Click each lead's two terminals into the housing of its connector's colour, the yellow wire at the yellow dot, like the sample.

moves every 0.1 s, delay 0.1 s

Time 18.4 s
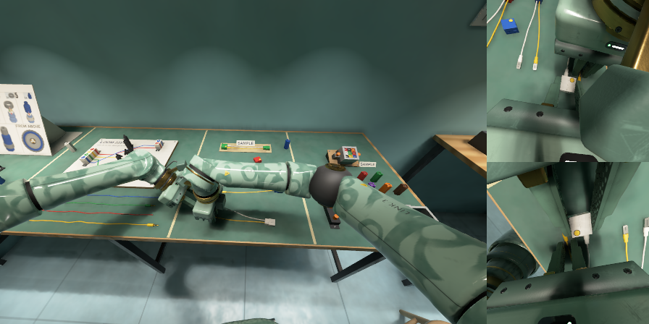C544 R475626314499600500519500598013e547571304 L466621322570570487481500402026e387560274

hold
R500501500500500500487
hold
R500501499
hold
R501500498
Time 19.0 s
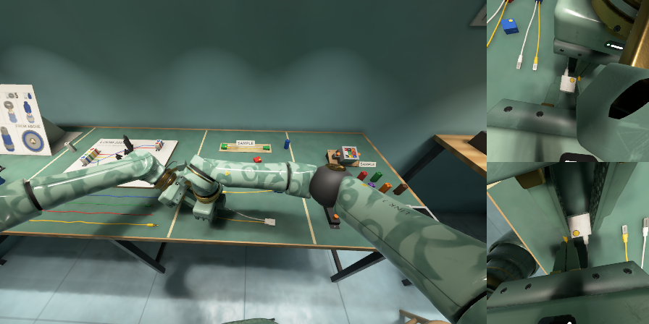C544 R475626314499600500519500598000e547571304 L466621322570570487481500402026e387560274

R506498498
R512494498500500499500
R516491501
R516490504
R513491506
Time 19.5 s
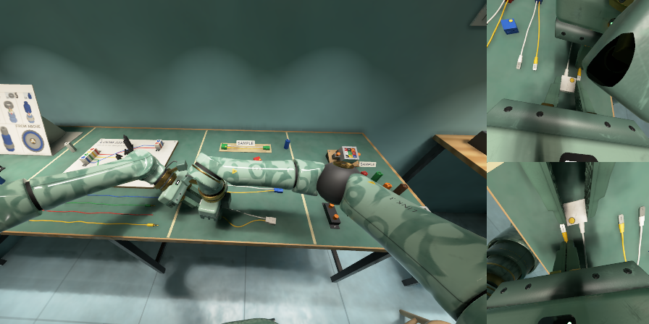C544 R480624314500600500519500598000e551570305 L466620322570570487481500402026e387560274

R509492508
R503495507
R498497505
R497499502
hold
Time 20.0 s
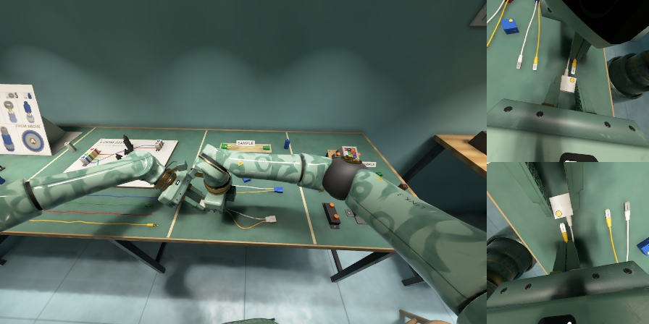C544 R483621317500600500519500598000e554568306 L466621322570570487481500402026e387560274

hold
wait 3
R500499500
hold
hold
hold
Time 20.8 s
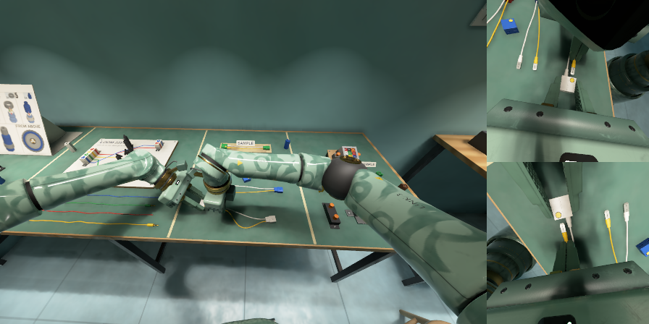C544 R483621318500600500519500598000e554568306 L466621322570570487481500402026e387560274

R498500500
R496500500
R495500500
R494500500
R492499501
R490499502
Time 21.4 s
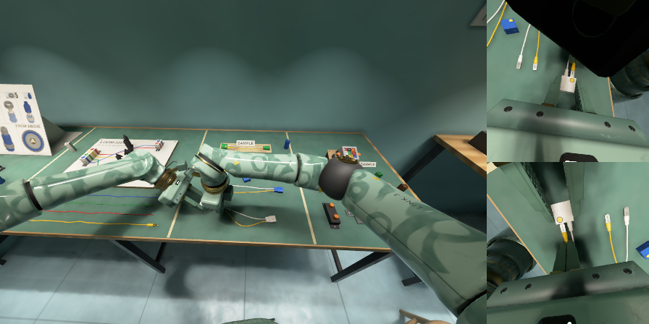C544 R480621318500600500519500598000e552568306 L466621322570570487481500402026e387560274

R490499502
R489500501
R488500502
R487499502
R491498501
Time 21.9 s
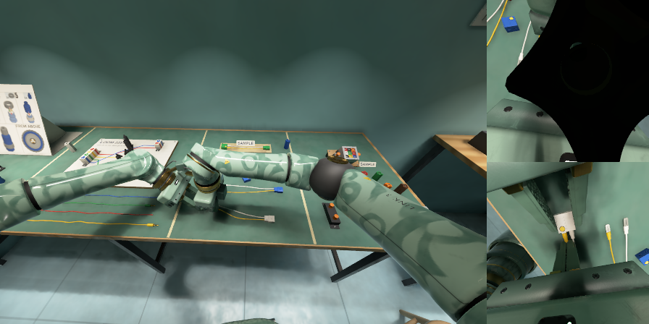C544 R476621319501600500519500598000e546567305 L465621322569571487481500402026e387560274

hold
hold
R500499499
R505498498
R507499498
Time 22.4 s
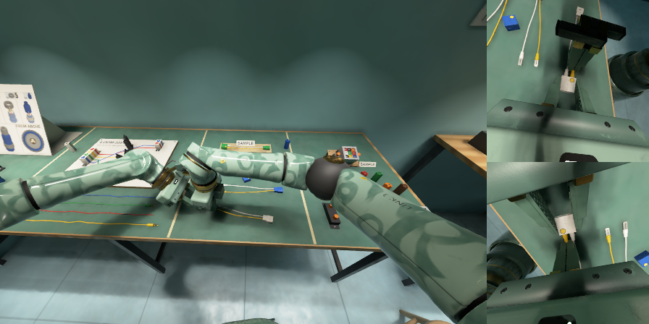C544 R475621319502600500519500598000e545566305 L465621322569572487481500402026e387559274

R505499499
R499500500
R494500501
R496499500
R500499499500500500510
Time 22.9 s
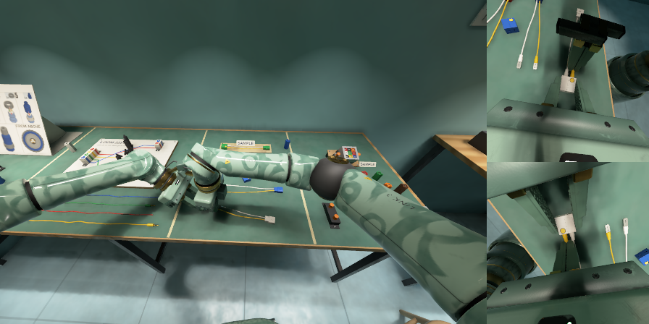C544 R476621319501600500519500598000e547567305 L466621322569571487481500402026e387560274

R502499499500500501507
hold
hold
R499499500
R499494500
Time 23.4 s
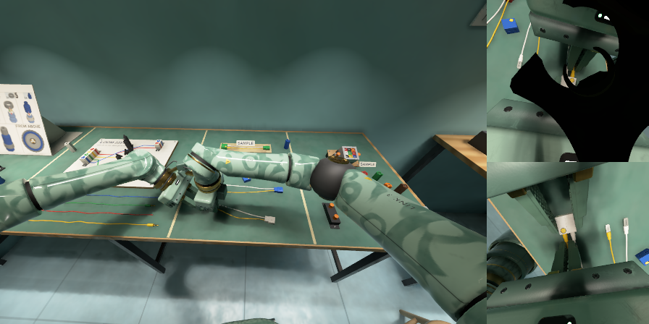C544 R476621319500600500519500598004e548567305 L466621322570571487481500402026e387560274

R501489500501500500522
R507482499 L501504498
R514477501 L500509497
R520476506501499500500 L499512497
R524482509500497500500 L501508500
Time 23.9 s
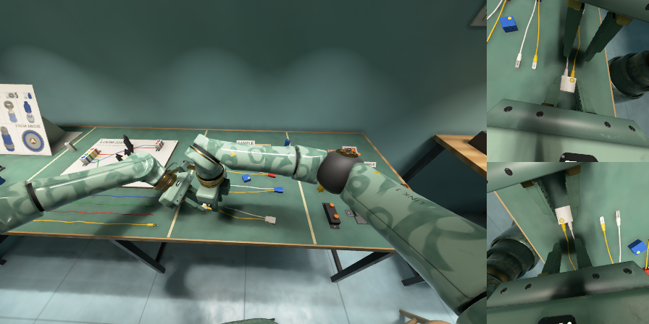C544 R480614319500600500519500598026e551564307 L466622322570570487481500402026e387561274

R532486515500497500500 L501506499
R540488520500497500500 L500503500500500500514
R544491522500497500500 L500501500
R545494523499496499500 L501499500500499500500
R545496523500496499500 L504491503500496500500
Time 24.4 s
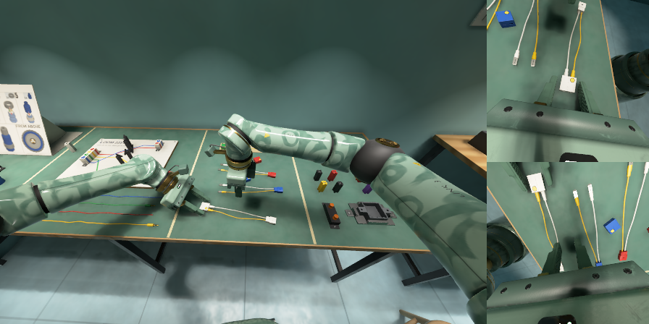C544 R499607328500600501513500599026e567558309 L466625322570570487481500402040e388562274

R545498523500497500500 L509483508500493500510
R545499523500497500500 L517480515500490500500
R545500523500496499500 L524480521500489500500
R540501520500496499500 L528484526500488500500
R534501517500497500500 L530488527500488500500
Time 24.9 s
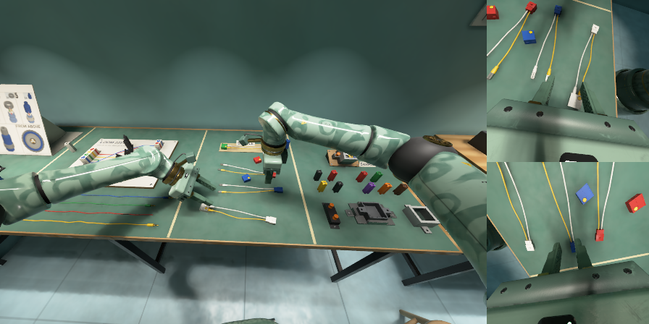C544 R523607341500600500506500600026e585554306 L474616330571570497497500400050e390559277

R525502513500497500500 L530493527500487500500
R517502509500497500500 L531495527501487500500e524491519
R509501504 L531499527501488500500
L530501528500488500500
L526503525500487500500
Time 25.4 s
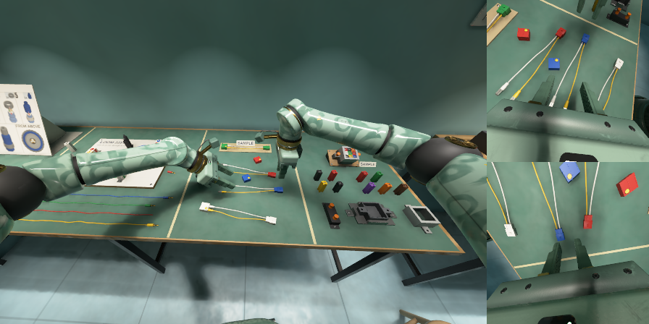C544 R533607346500600500502500600026e592553304 L491614344570570513519500402050e402555287

L521504521501487501500
L516506515501489501500
L511506511500491500500
L505503506500495500500
L501501502
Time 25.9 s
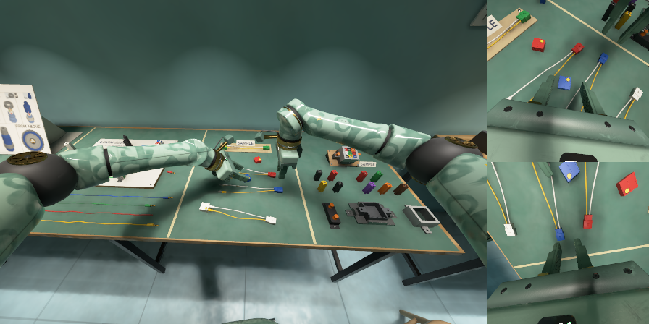C544 R533607346500600500502500600026e592553304 L500616353566571526537499407050e414553293

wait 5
R500499499
hold
hold
L502506500500499500489
L503512502
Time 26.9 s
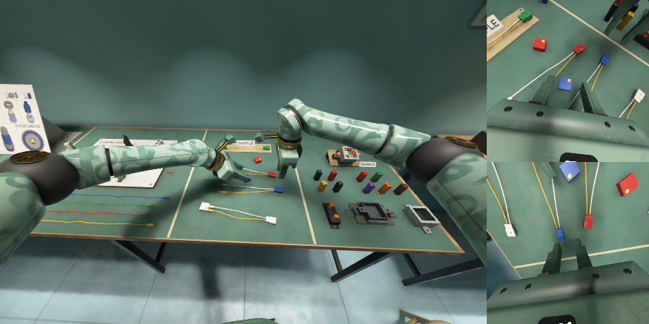C544 R533607346500600500502500600026e592553304 L500617354566571526537500407050e414553293

L504515502
L503513502
L503511500
L502507500501499500500
L501503500
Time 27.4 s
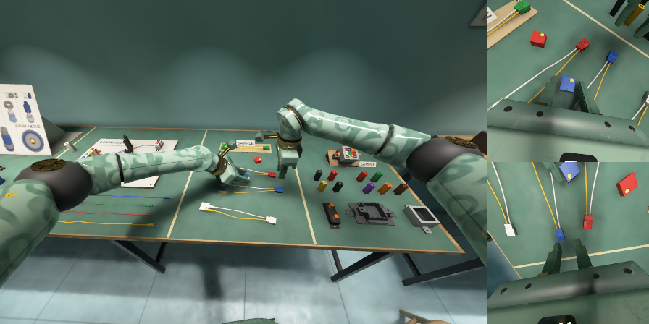C544 R533607346500600500502500600026e592553304 L502623355565571527538500408039e418558293

hold
hold
L500500500500500500461
hold
hold
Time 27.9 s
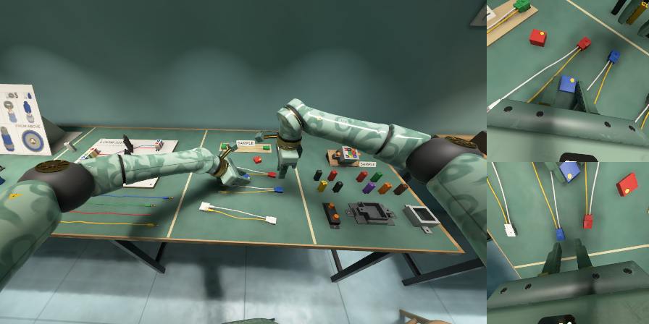C544 R533607346500600500502500600026e592553304 L502624355565571528539500408027e418558293

hold
R493499499500500500516 L497495498500502500500
R481499499 L492487497500505500500
R466500499 L483482495500507500500
R455501499 L473483492500509500500
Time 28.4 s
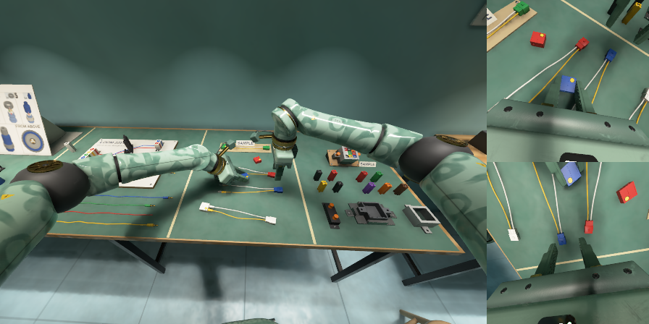C544 R527607346500600500502500600042e589553305 L500621354566571525535500406026e416558292

R449501498501500500500 L465486491500511500500
R447502498 L463491490500511499500
R448505498 L462496490500511500500
R449508498 L462500489500511500500
R453511499 L464502490500510500500
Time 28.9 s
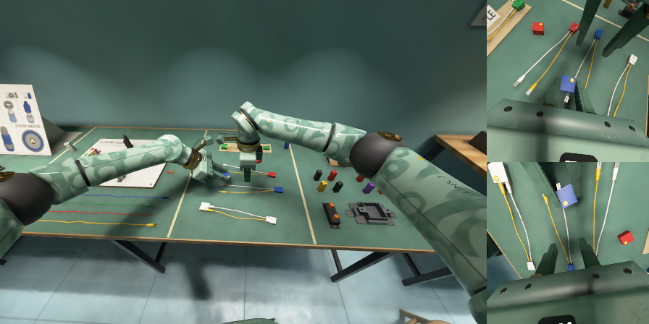C544 R500609345500600500502500600042e566555310 L481616349570571512517501401026e403559286

R460513499 L469505491499510500500
R470514499 L477507493499510500500
R481514500 L484508495500509500500
R489510500 L490506497500506500500
hold
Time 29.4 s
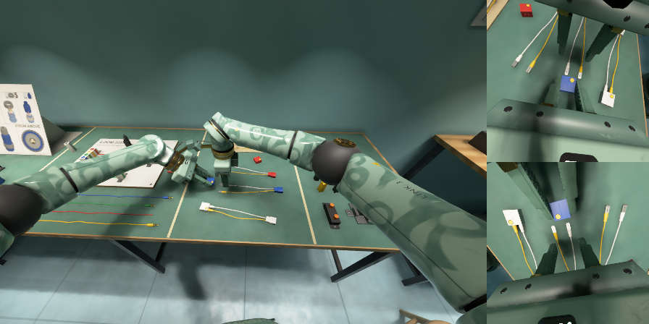C544 R484616345500600500502500600042e547558308 L468620345571570500500500400026e398562282

R500501500
hold
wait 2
R500499499
hold
hold
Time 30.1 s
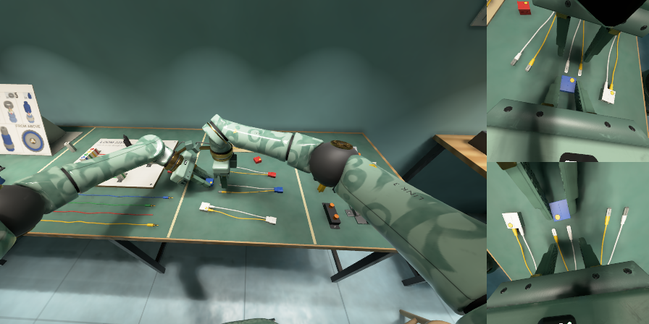C544 R483617345500600500502500600042e546558308 L467620345571571499499500400026e399563283

hold
R503506502500501500474
R506513504
R507517503500501500500
R505516502500501500500
R503512501
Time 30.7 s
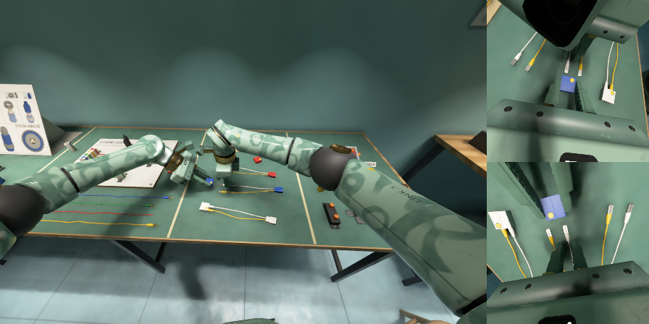C544 R485623346500600500503500600016e546561307 L467620345571571499499500400026e399563283

R501507500
R500504499
R500501499500501500500
hold
R500500499500500500484
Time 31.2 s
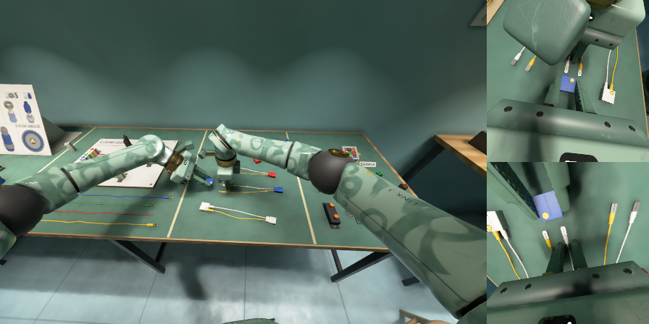C544 R486626346500600500504500600016e546563307 L467620345571571499499500400026e399563283

hold
hold
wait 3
R500496500 L502500499
R500492500 L505501499500501500500
R500489500 L506501499e504497504
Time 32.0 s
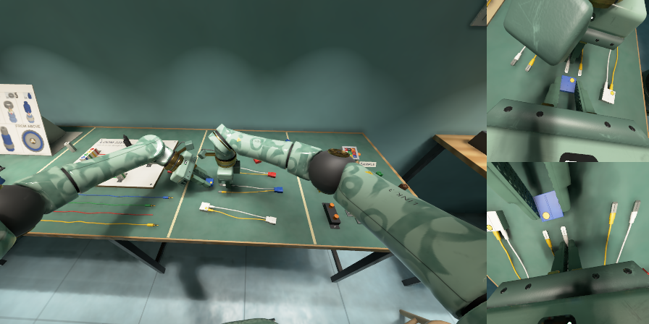C544 R486625346500600500504500600004e546563307 L467620345571571499499500400026e399563283

R500490499 L506501499501501500500
R500492500 L505500499501501501500
R500494500 L504499499
R500496500 L502498500500501500500
hold
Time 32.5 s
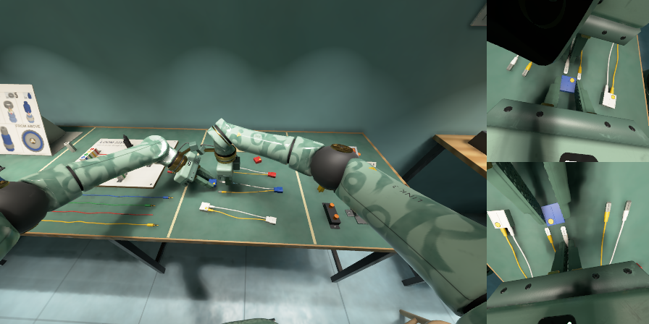C544 R486621346500600500504500600004e547560307 L470621345570571498497500400026e401562284

hold
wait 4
L501500500
L503500500
L505499500
L506499500
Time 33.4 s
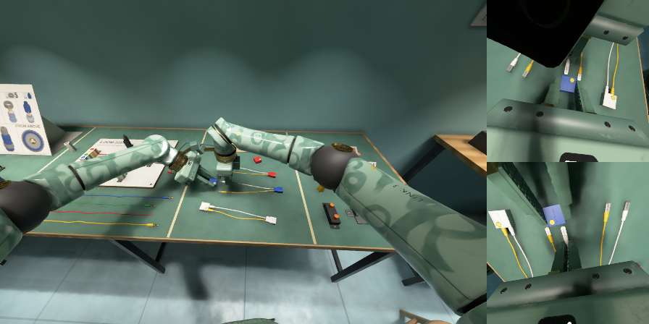C544 R486621346500600500504500600004e547560307 L471621345570571497496500400026e401562284

L507499499
L508499499
L509499499
L510499499
L511499498
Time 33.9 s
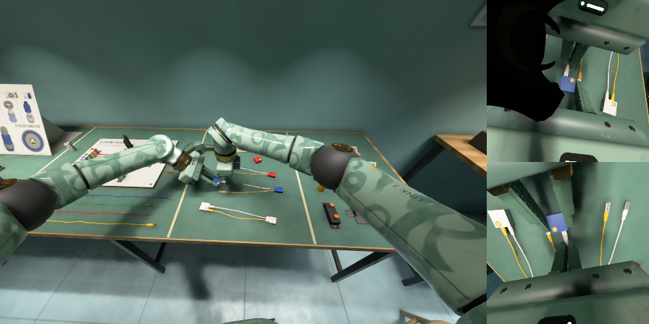C544 R486621346500600500504500600004e547560307 L474621345570571497496500400026e403562285

L512499498
L513499498
L514499498
hold
hold
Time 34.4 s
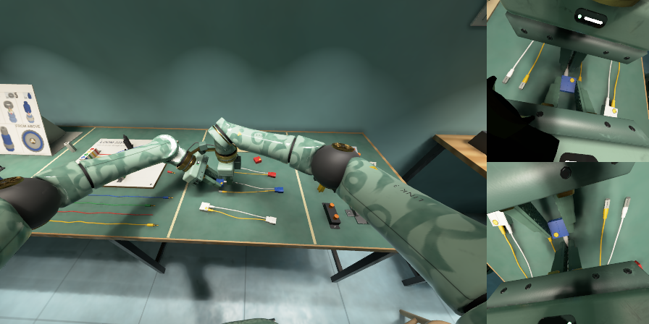C544 R487621347502600500505500600004e547560308 L477621345569572498497500400026e404562286

hold
L503498498
L497499498
R495499498 L495499498
L496500499
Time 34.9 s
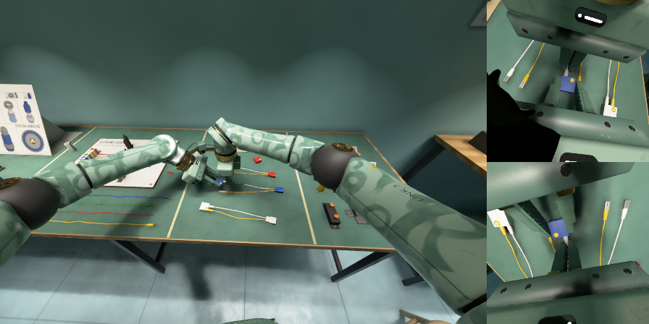C544 R486621346501600500504500600004e547560308 L476620345570571498496500400026e404562286

L502500500
L506500500
L504499499
R498498499500500501510 L500499499
L499499499
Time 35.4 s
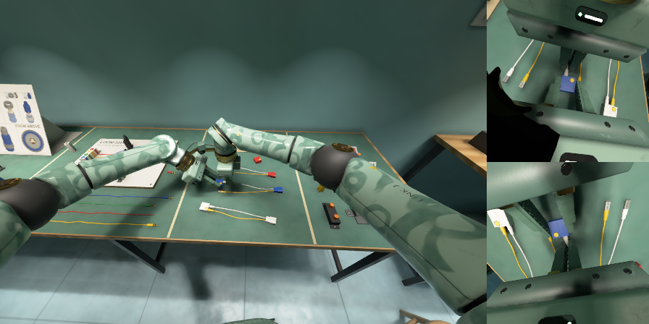C544 R486621346500600500504500600004e547560307 L476621345570571498496500400026e404562286

hold
hold
R501499499
R501494495
R501489491500500500510
R502488485e511500501
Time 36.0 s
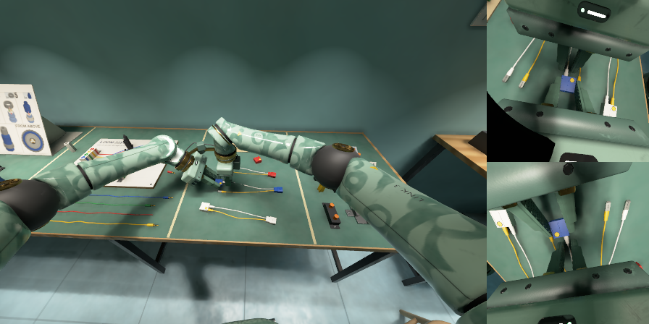C544 R486620346500600500504500600014e548560308 L476621345570571497496500400026e404562285

R503492481500499500518
R503498482
R502503487
R501503493
R501501497
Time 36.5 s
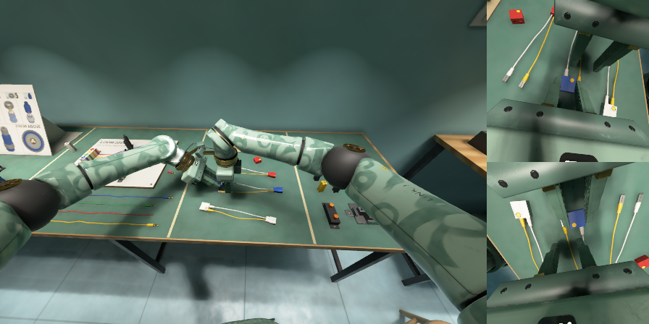C544 R487618338499600500503500600035e553561308 L476621345570571497496500400026e404563286

hold
hold
hold
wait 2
R499507501500500500479
R499514502
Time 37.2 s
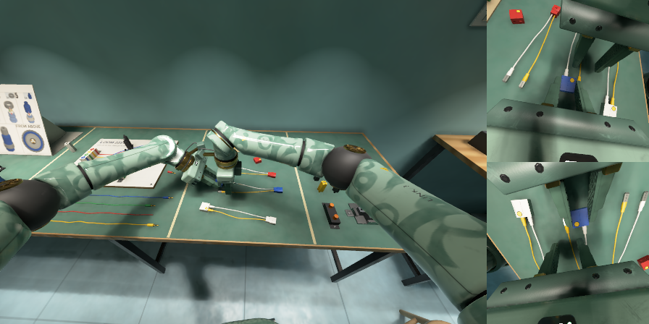C544 R487618338500600500503500600035e554562308 L476621345570571497496500400026e404563286

R499516502
R500514501
R500511500
R500507499
R500503499500501500500
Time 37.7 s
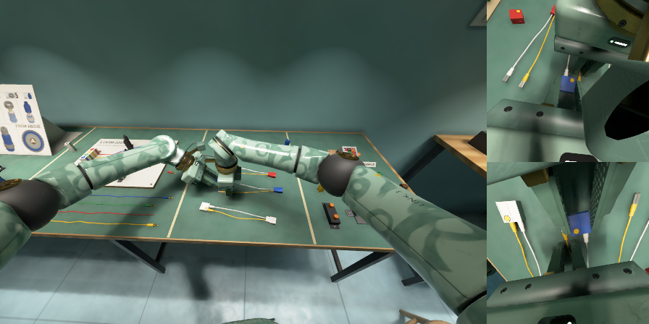C544 R487626338500600500503500600014e552565307 L476621345570571497496500400026e404563286

hold
hold
R500500500500500500487
hold
hold
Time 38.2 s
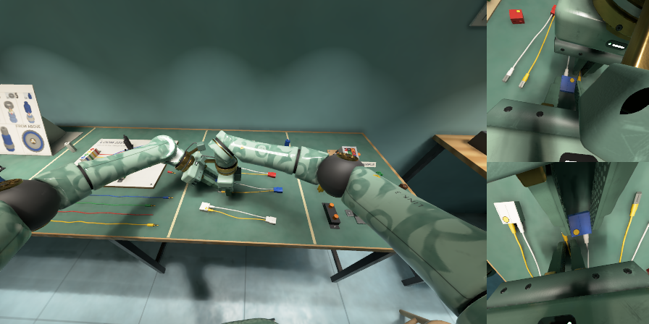C544 R487626339500600500504500600001e552566307 L476621345570571497496500400026e404563286

hold
R501500499
R506497499
R511494500
R515491503
R515491505
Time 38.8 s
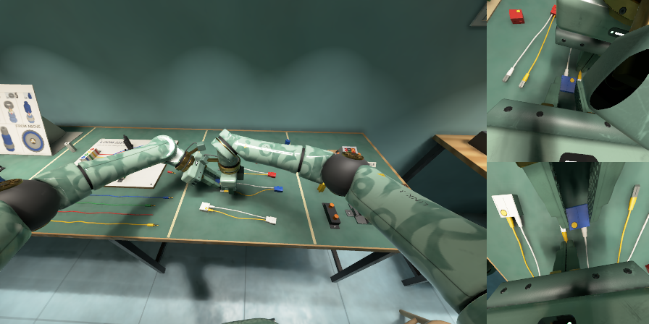C544 R490624339500600500504500600000e554565307 L476621345570571497496500400026e404563286

R511491508
R507493509
R501495507501501500500
R497497504
hold
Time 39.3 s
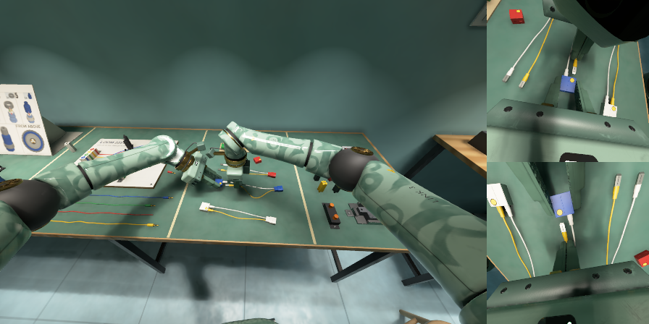C544 R493621342500600501505499600000e558563308 L476621345570571497496500400026e404563286

hold
hold
hold
hold
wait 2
R498500500
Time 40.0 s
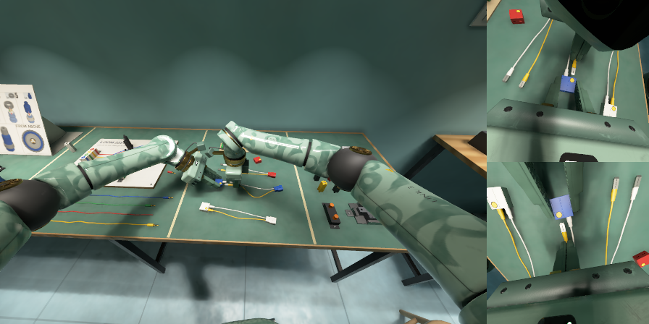C544 R493621343500600501505499600000e557562308 L476621345570571497496500400026e404563286

R496500500
R495500500
R495499500
R493499500
R492499499
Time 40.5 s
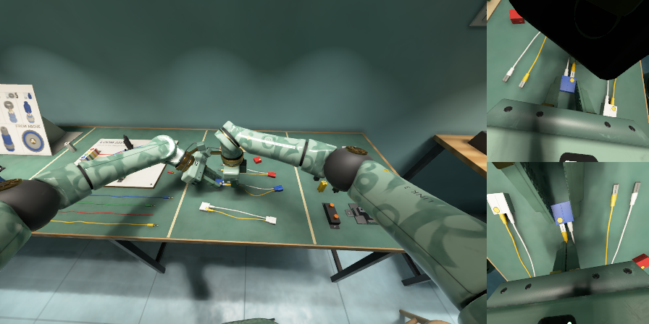C544 R491621343500600501505499600000e555562308 L476621345570571497496500400026e404563286

R491499499
R490499500
R489499500
R489499500
R488499499
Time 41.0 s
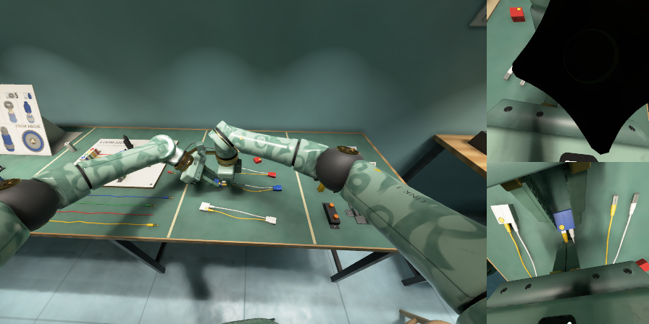C544 R487621343501600501506499600000e550562308 L475621345570572498496500400026e403562285

R487498499
R488498499
hold
hold
hold
